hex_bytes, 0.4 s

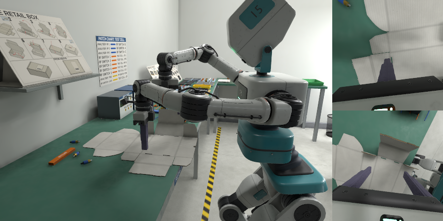R -6 319 1145, 0 100 0, 100 0 -6, 121. L -95 417 938, 1 100 1, 21 -1 98, 0. Base. Camera 461, 0 26 96, 100 1 0

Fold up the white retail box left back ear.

7657F3BE28027FB9C20F19C255A7E180880A801FF5800800800
